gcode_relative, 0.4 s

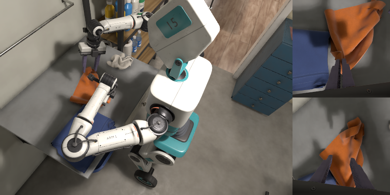R 530 42 333, 10 22 -97, -58 -78 -24, 54. L 369 144 273, 22 -13 -97, 15 -98 16, 6. Base. Camera 3 602 1201, 16 -53 -83, -88 -45 12

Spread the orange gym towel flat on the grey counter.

T1 G91 G1 X11.0 Y26.0 Z-13.7 A4.0 B5.0 C-10.6 S53.8
T2 G91 G1 X0.0 Y0.0 Z0.0 A0.0 B0.0 C0.0 S7.5
